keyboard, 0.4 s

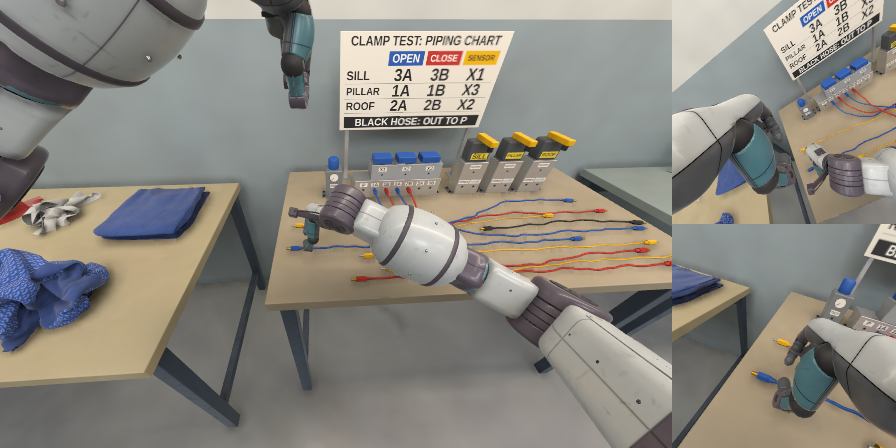R -89 492 512, -34 94 0, -8 -3 100, 13, tips 24 35 133, 26 82 136, 8 54 93. L -58 100 424, 0 100 0, 7 0 -100, 13, tips 24 -34 133, 26 -81 135, 8 -55 93. Base. Head -4 40. Camera 529, 0 64 77, 100 0 0

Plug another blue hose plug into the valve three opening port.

R> a18 f12 s5 e1 L> x1
